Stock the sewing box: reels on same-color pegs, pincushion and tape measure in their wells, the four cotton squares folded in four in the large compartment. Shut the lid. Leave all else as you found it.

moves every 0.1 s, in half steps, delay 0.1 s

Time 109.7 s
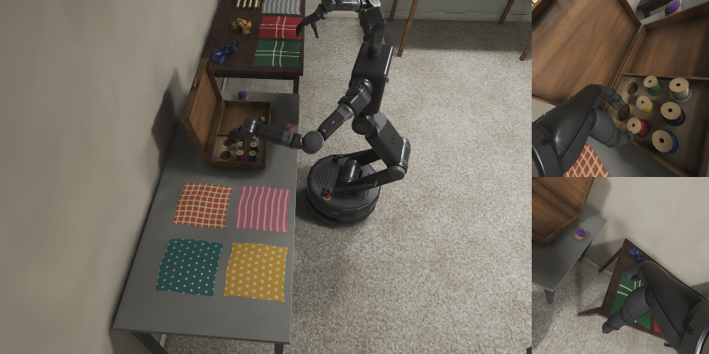C552 R559805759500600500401500517096t515488623i521606624m504606625r487607622l472604602e652777787 L461848585499600500571500430054t515488624i524419626m506419625r490460566l479461560e550816550

L503480574
L504492580500498500500
L504494580500498500500
L503494578
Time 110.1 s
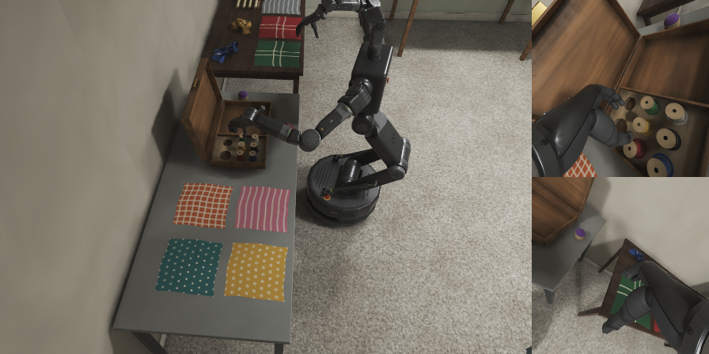C552 R558805759500600500401500517096t515488623i521606624m504606625r487607622l472604602e652777787 L461846599500600500572500431054t515488624i524419626m506419625r490460566l479461560e547818554

L504494580502498500500
L504496580
L503494578500498500500
L503494578500498500500e479500534
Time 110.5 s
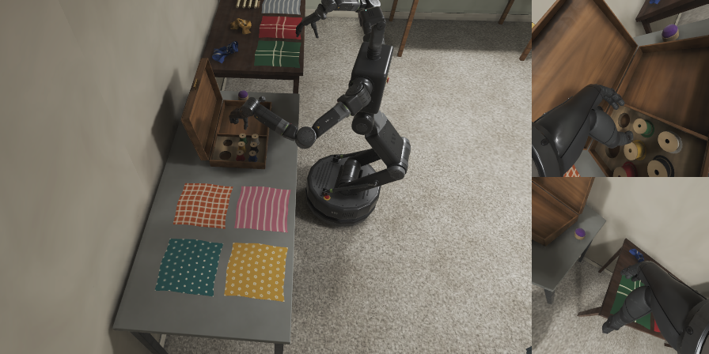C552 R558805759500600500401500517096t515488623i521606624m504606625r487607622l472604602e652777787 L462845615500600500573500432054t515488624i524419626m506419625r490460566l479461560e542820561

L503494578500498500500
L503494578500498500500
L505494578500498500500
L505494578
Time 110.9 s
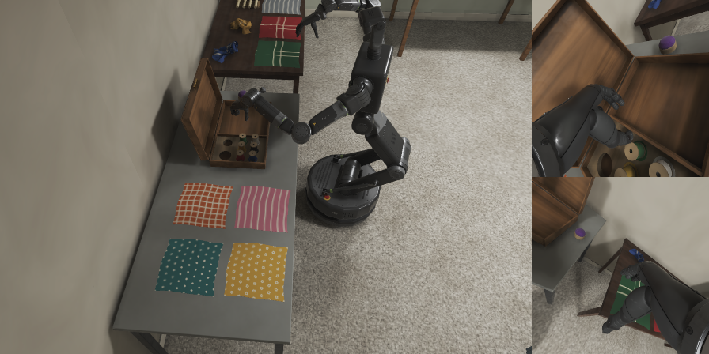C552 R558805759500600500401500517096t515488623i521606624m504606625r487607622l472604602e652777787 L462844632500600500574500433054t515488624i524419626m506419625r490460566l479461560e538820570

L503494578500498500500
L503492578500496502500
L503494576
L505494576500498500500
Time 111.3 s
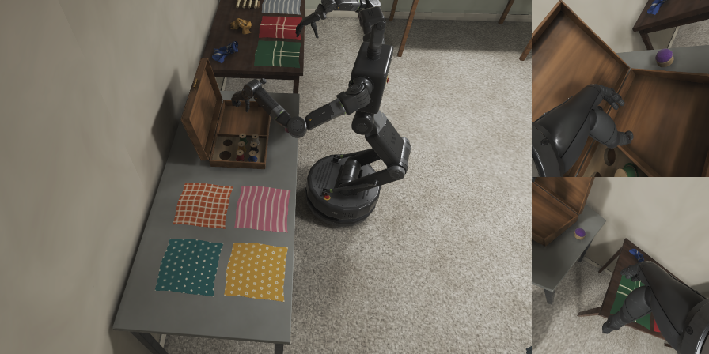C552 R558805759500600500401500517096t515488623i521606624m504606625r487607622l472604602e652777787 L463844650500600500576500434054t515488624i524419626m506419625r490460566l479461560e534820581

L503494576500498500500
L503494576
L503494578502498500500
L505494576
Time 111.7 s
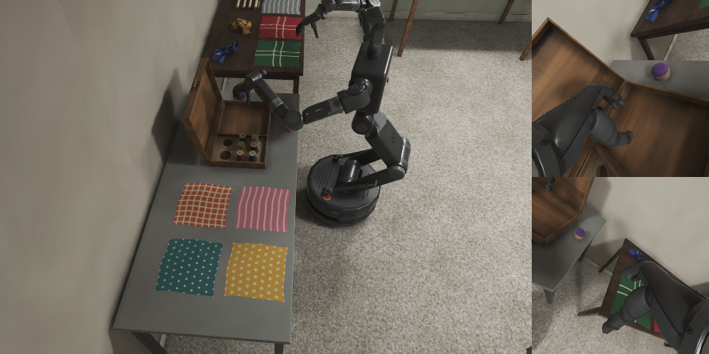C552 R558805759500600500401500517096t515488623i521606624m504606625r487607622l472604602e652777787 L463843664500600500576500435054t515488624i524419626m506419625r490460566l479461560e531819593

L505494576500498502500
L503494576500496502500
L503492578
L503494578
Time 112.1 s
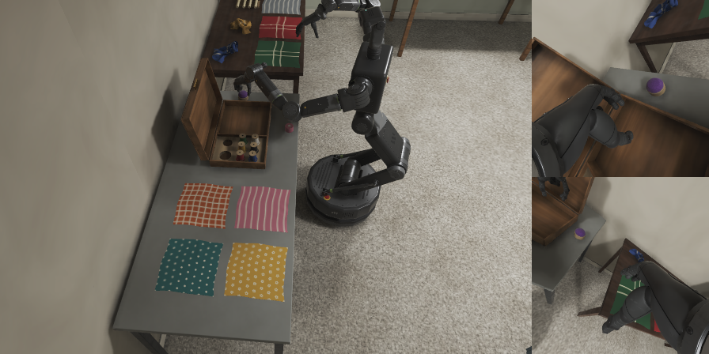C552 R559805759500600500401500517096t515488623i521606624m504606625r487607622l472604602e652777787 L464842681500600500578500437054t515488624i524419626m506419625r490460566l479461560e530817607

L503492576500498500500
L505494576
L505492574500498502500
L504494566
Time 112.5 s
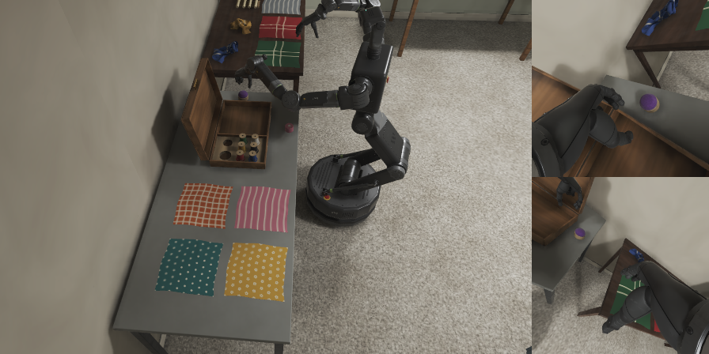C552 R559805759500600499401500517096t515488623i521606624m504606625r487607622l472604602e652777787 L465841699500600500578500438054t515488624i524419626m506419625r490460566l479461560e531812622

L503494554502498502500
L501496536
L502498520500498500500
L501496508
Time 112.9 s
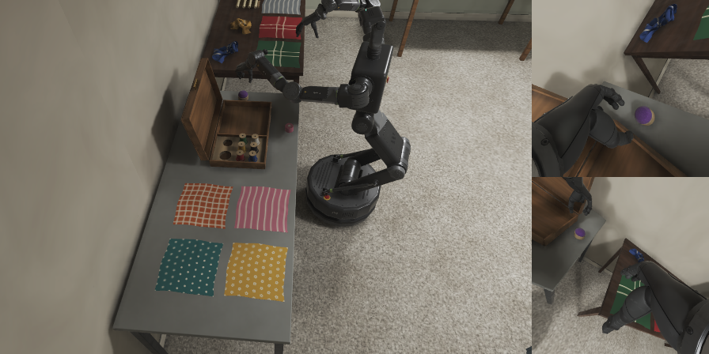C552 R559805759500600499401500517096t515488623i521606624m504606625r487607622l472604602e652777787 L465841706500600500579500439054t515488624i524419626m506419625r490460566l479461560e533808631

L502496502
hold
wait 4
L501498494
hold
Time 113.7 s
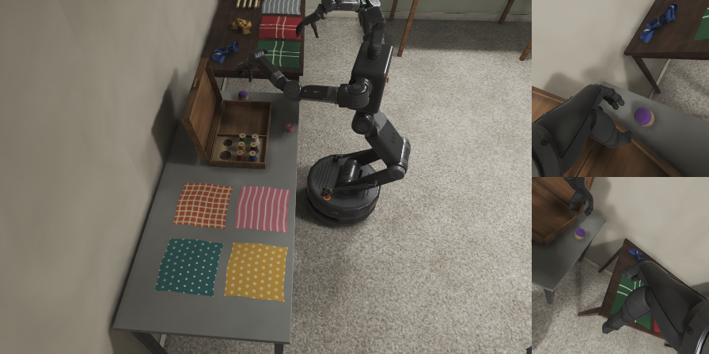C552 R559805759500600499401500517096t515488623i521606624m504606625r487607622l472604602e652777787 L465841706500600500579500439054t515488624i524419626m506419625r490460566l479461560e533808631

hold
hold
hold
R500508498e492526503 L500508498e500512502
R500526498e485556507 L500526498e499538506
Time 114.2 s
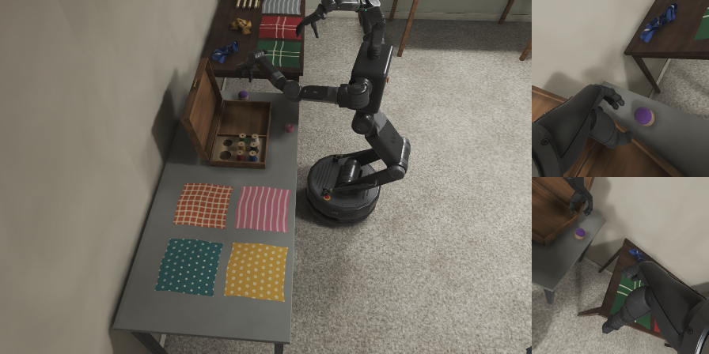C552 R558805759499600500401499517096t515488623i521606624m504606625r487607622l472604602e651779788 L465841706500600500579500439054t515488624i524419626m506419625r490460566l479461560e533808631

R500546498500500498500e481580510 L500548498e499566510
R500552498e483582508 L500556498e499576510
R500552496e485578507 L502554498500500498500e499574508
R502544496e486570505 L502544498e495568507
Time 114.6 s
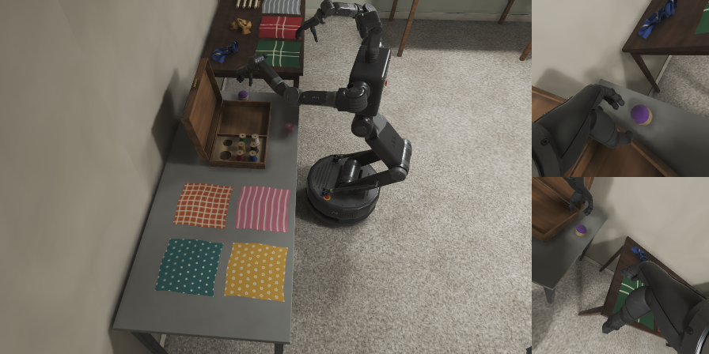C552 R558816760500600499401501517096t515488623i521606624m504606625r487607622l472604602e648795789 L465853706501600500579499439054t515488624i524419626m506419625r490460566l479461560e533823633

R502540496e484570506 L504540498e495568507
R502538498e484570506 L504538498e495568507
R502530498e480568506 L502526498500500502500e493564509
R504512496e480554504 Le495546511
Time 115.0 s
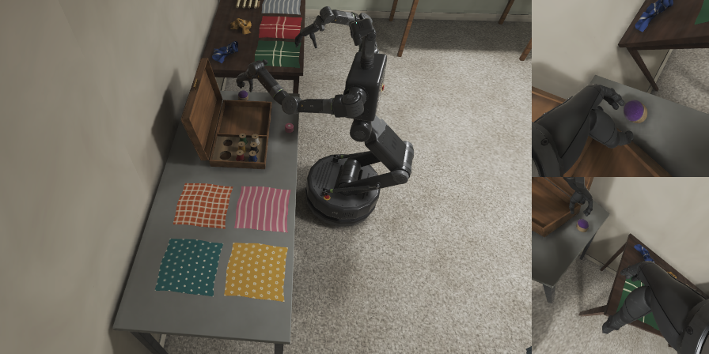C552 R558824760500600499401500517096t515488623i521606624m504606625r487607622l472604602e645809791 L465861706501600500579499439054t515488624i524419626m506419625r490460566l479461560e531837634

Re486528503 L502496496
R504494496 L502490498
hold
hold
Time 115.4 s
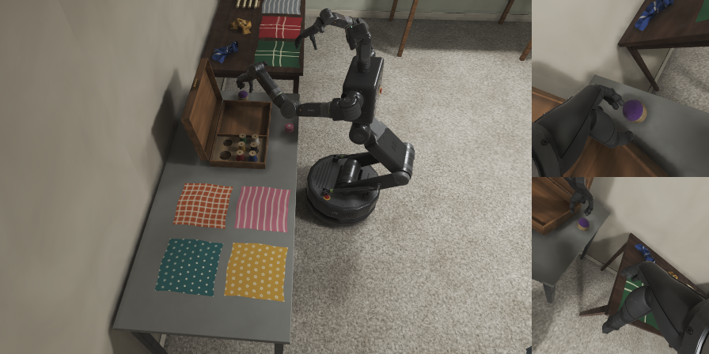C552 R559824759500600499401500517096t515488623i521606624m504606625r487607622l472604602e643812791 L465860706500600500579500439054t515488624i524419626m506419625r490460566l479461560e531840635

L502502498
Lt500504500i500496500m500496500
R500498498500500502500 L500500500t500509500i500490500m500491500
L496500502t500511500i500489500m500489500e500490500
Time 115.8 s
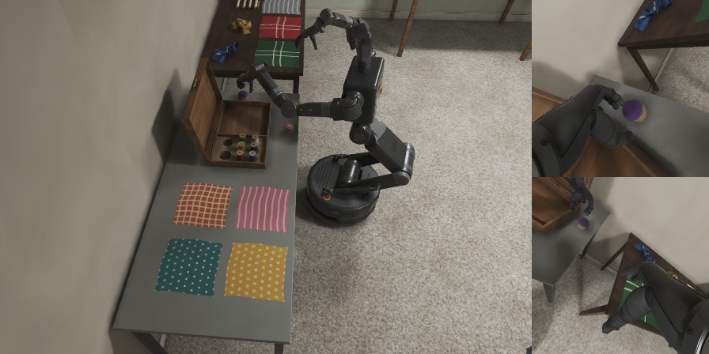C552 R559825759500600499401500517096t515488623i521606624m504606625r487607622l472604602e643812791 L465861706500600500579500439058t515490624i524416626m506416625r490460566l479461560e531840635

L494502505e496484500
L491504507e496480504
L487506511e499476510
L485506513e500474516
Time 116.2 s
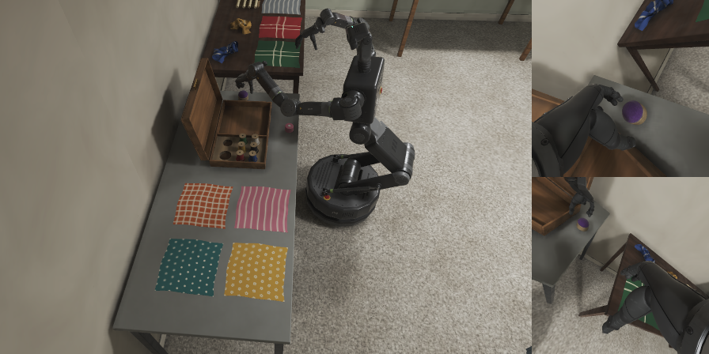C552 R559825759499600499401499517096t515488623i521606624m504606625r487607622l472604602e643812791 L463862708500600500579500439077t515499624i524407626m506407625r490460566l479461560e530836636

L485508513e502474518
L487508513e504474518
L487510511e504476518
L491514507e504482516
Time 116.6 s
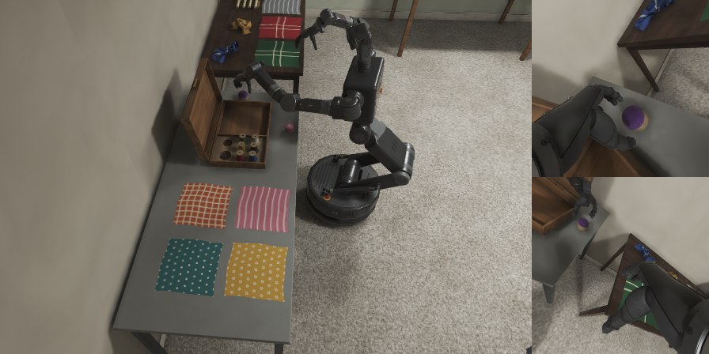C552 R558825760499600499401499517096t515488623i521606624m504606625r487607622l472604602e643812791 L460864711500600500579500439077t515499624i524407626m506407625r490460566l479461560e531830639

L494518505e503490512
L496518502e503494506
L500522498e502502502
L500522498e502504500
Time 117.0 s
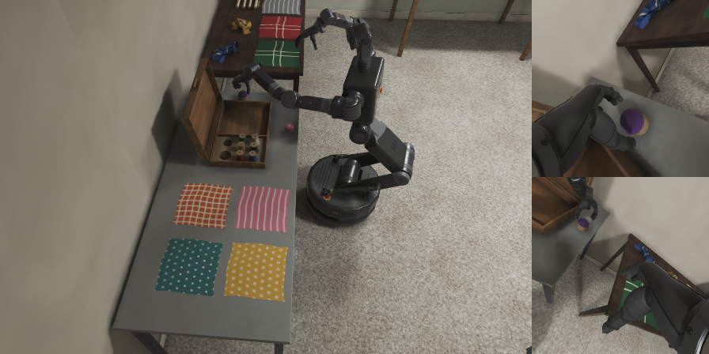C552 R558825759499600499401500517096t515488623i521606624m504606625r487607622l472604602e643812791 L459868713500600500579500439077t515499624i524407626m506407625r490460566l479461560e531829640

L502520496e502506500
L502522496e502506500
L502522498e502504500
L502522498e500502500
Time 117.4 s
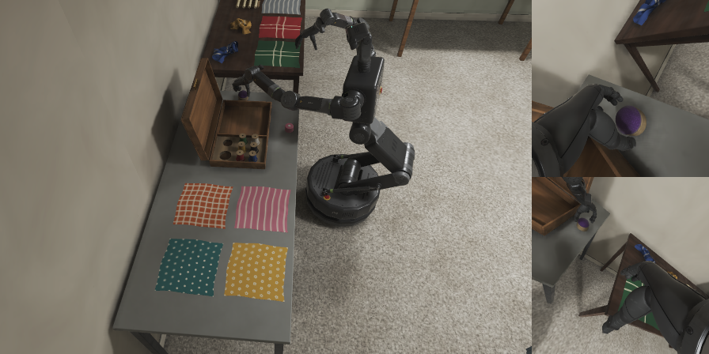C552 R558825759499600499401499517096t515488623i521606624m504606625r487607622l472604602e643812791 L459874712500600500579500439077t515499624i524407626m506407625r490460566l479461560e531831640

L502516498e500502500
L502512496e502500500
L502508498e502498502
L502504498e502496502
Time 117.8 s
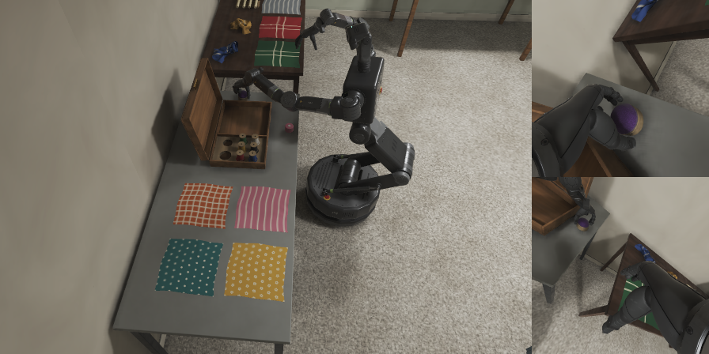C552 R558825759499600499401499517096t515488623i521606624m504606625r487607622l472604602e643812791 L459877712500600500579500439077t515499624i524407626m506407625r490460566l479461560e531831639

hold
hold
hold
Lt500496500i500502500m500504500
Lt500495500i500503500m500505500
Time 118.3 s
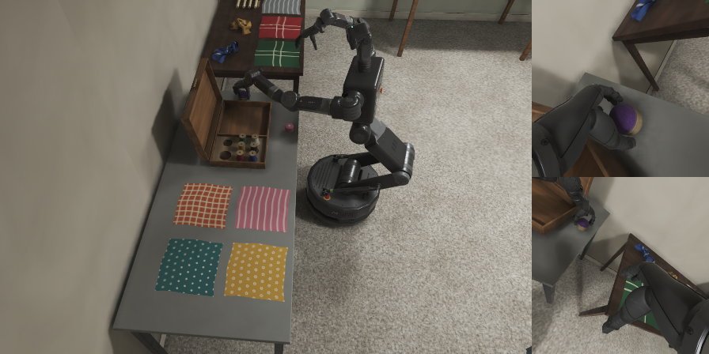C552 R558825759499600499401500517096t515488623i521606624m504606625r487607622l472604602e643812791 L459877712500600500579500439076t515499624i524407626m506408625r490460566l479461560e531831639

Lt500495500m500505500
Lt500495500i500503500m500505500
Lt500495500i500503500m500505500
Lt500496500i500503500m500505500
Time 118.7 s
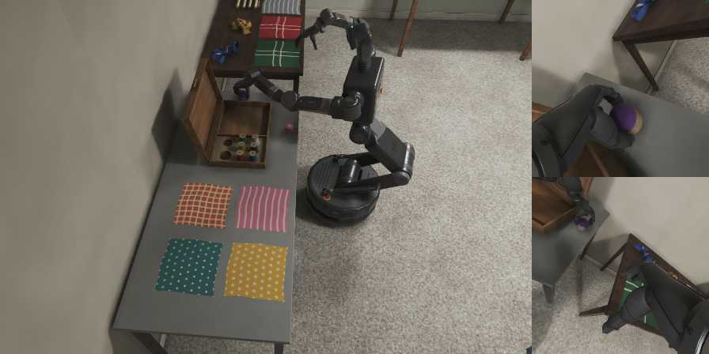C552 R558825759499600499401500517096t515488623i521606624m504606625r487607622l472604602e643812791 L459877712500600500579500439064t515492624i524411626m506415625r490460566l479461560e531831639

Lt500496500i500503500m500505500
Lt500496500i500503500m500505500
Lt500501500i500503500m499500500
Lt500501500i500503500m500499500
Li500503500
Li500504500
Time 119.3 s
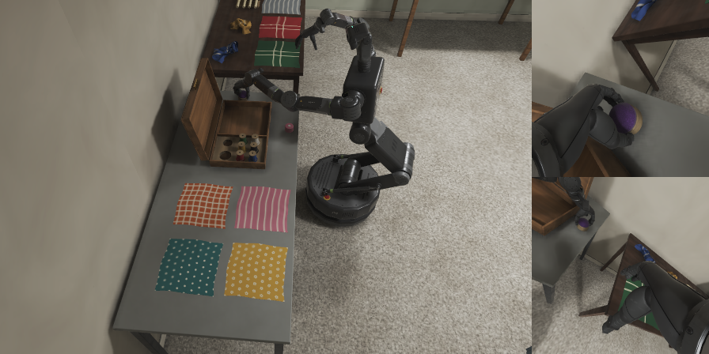C552 R558825759499600499401500517096t515488623i521606624m504606625r487607622l472604602e643812791 L459877712500600500579500439060t515492624i524416626m506417625r490460566l479461560e531831639

hold
Lt500495500i499500500m500503500l500500499
Lt500488499i499502499m500505499r500500498l500500498
Lt501483499i499505500m500507499r500500497l501500497
Lt501486499i500507499r500500497l501499497
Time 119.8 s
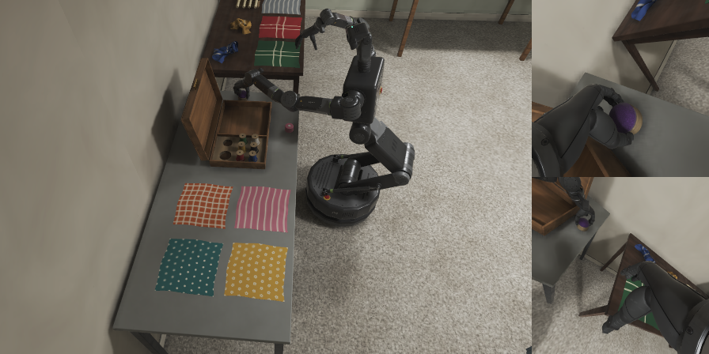C552 R558825759499600499401500517096t515488623i521606624m504606625r487607622l472604602e643812791 L459877712500600500579500439057t515489624i523417625m506418625r490460564l479461558e531831639

Lt501485499i500509500m500509499r500500497
Li500509499m500509498r500500497l501499498
Lr500500497l500500498
Lr500500497l500500498
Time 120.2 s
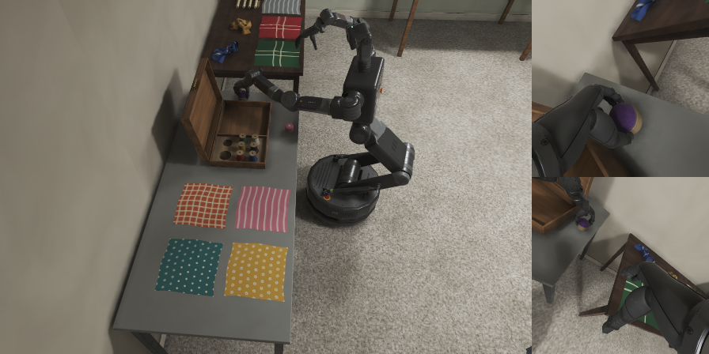C552 R558825759499600499401500517096t515488623i521606624m504606625r487607622l472604602e643812791 L459877712500600500579500439056t515489624i524418625m506419625r490460561l479460555e531831639

hold
L502492498r500499497l500499498
L504482496
L506466495e491486489
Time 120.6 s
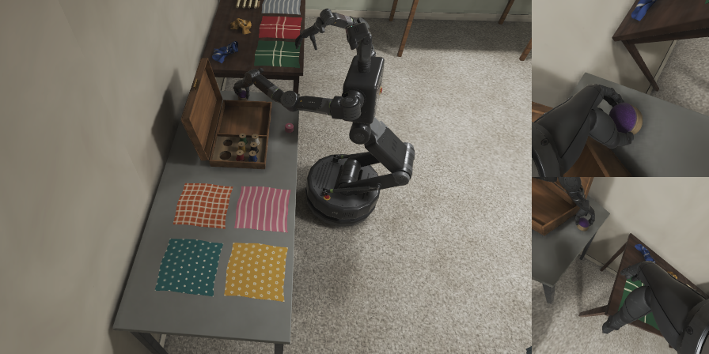C552 R558825759499600499401500517096t515488623i521606624m504606625r487607622l472604602e643812791 L459876712500600500579500439056t515490624i524418625m507419625r490459558l479459552e531831639

L506452495i499507500r499499499l500499499e491476485
L508438495e491470487
L509428493e491472489
L508428483500502500500r500498499l500500499e490478483
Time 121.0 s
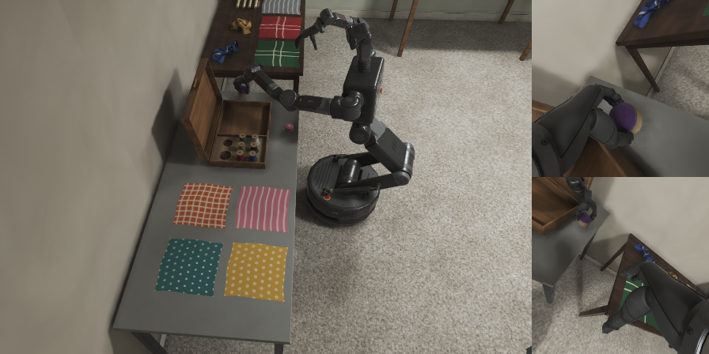C552 R558825759499600499401500517096t515488623i521606624m504606625r487607622l472604602e643812791 L460863712500600500579500439056t515490624i524418626m506419625r490459557l478458552e528826636

L503432468e487482469
L497450450
R502498496 L494472432500502500500
L491490425
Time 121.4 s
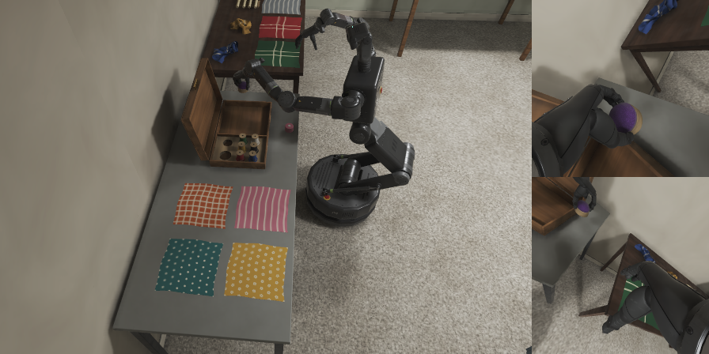C552 R559825759499600499401499517096t515488623i521606624m504606625r487607622l472604602e643812791 L459855703499600500578500438056t515490624i524418626m506419625r490457556l478458551e525825626

L489496423502502498500
L489498423502502498500
L489498423500502500500
L491500423500502500500
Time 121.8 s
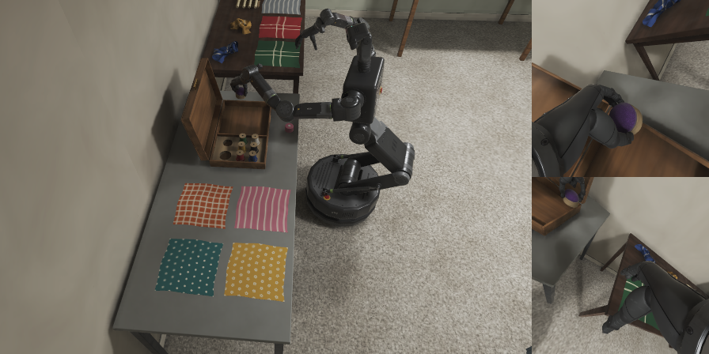C552 R559825759499600499401500517096t515488623i521606624m504606625r487607622l472604602e644812791 L456855686500600500577500437056t515490624i524418626m506419625r490457556l478458551e522828613

L488500421500502500500
L489498423500502500500
L489498425500504500500
L489498423
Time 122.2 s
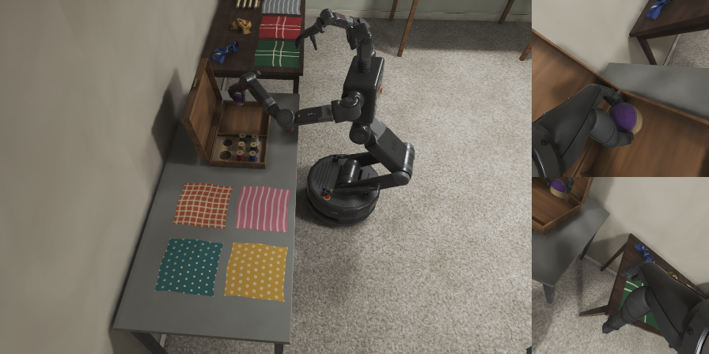C552 R559825759499600499401500517096t515488623i521606624m504606625r487607622l472604602e644812791 L454855672500600500576501435056t515490624i524418626m506419625r490457556l478458551e523831601

L489500423
L489498423500502500500
L489498423
L489498423
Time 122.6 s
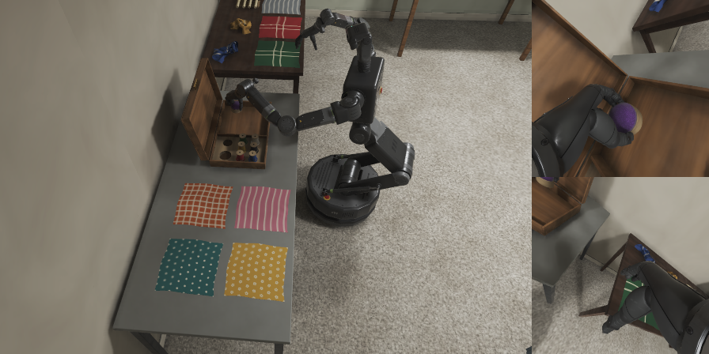C552 R559825759499600499401500517096t515488623i521606624m504606625r487607622l472604602e644812791 L451855657499600501575501434056t515490624i524418626m506419625r490457556l478458551e524832590

L489500423500502498500
L489498423
L489498423500502500500
L489498423
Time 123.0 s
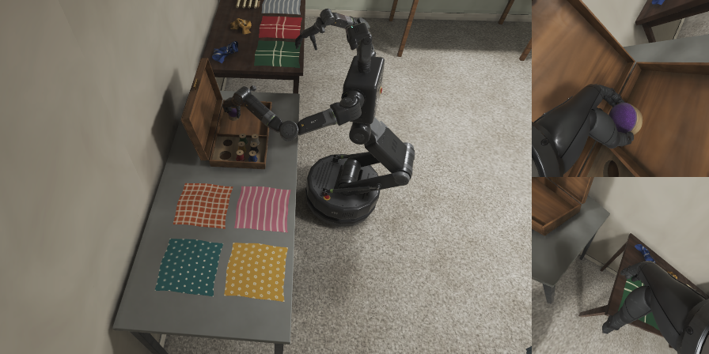C552 R558825759499600499401500517096t515488623i521606624m504606625r487607622l472604602e644812791 L449855641500600501575500433056t515490624i524418626m506419625r490457556l478458551e526832582

L491500425500502500500
L491498425500504500500
L489498425
L489498425
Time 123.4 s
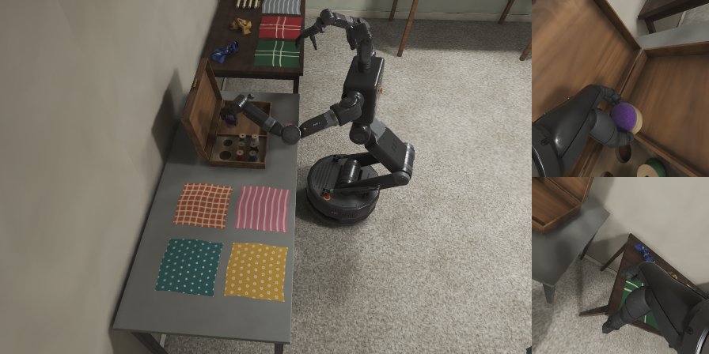C552 R558825759499600499401500517096t515488623i521606624m504606625r487607622l472604602e644812791 L446856624500600501573501432056t515490624i524418626m506419625r490457556l478458551e528832575

L489498425500502500500
L489498423
L489498425500502500500
L491498425
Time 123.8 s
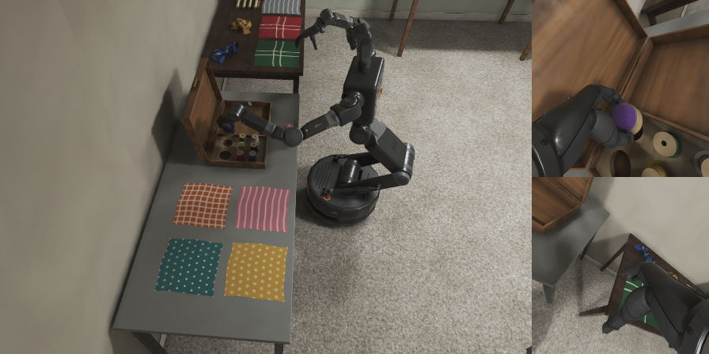C552 R558825759499600499401500517096t515488623i521606624m504606625r487607622l472604602e644812791 L443856608500600501572500431056t515490624i524418626m506419625r490457556l478458551e530830571

L491498427500502500500e504482484
L489498425
L489498425498502500500
L492498432
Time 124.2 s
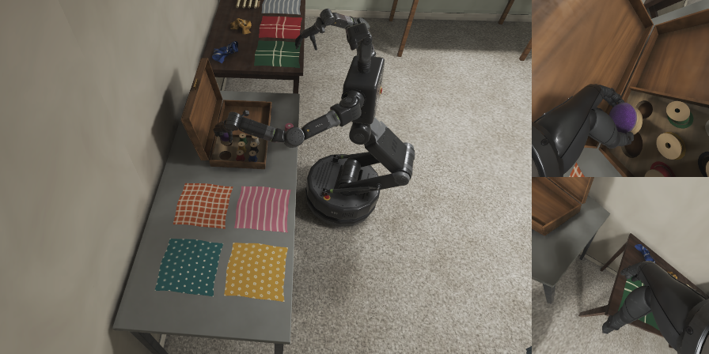C552 R558825759499600500401500517096t515488623i521606624m504606625r487607622l472604602e644812791 L440856594500600501572500430056t515490624i524418626m506419625r490457556l478458551e530827568

L492498442500502502500
L494496458500502502500
L498496474
L501496488
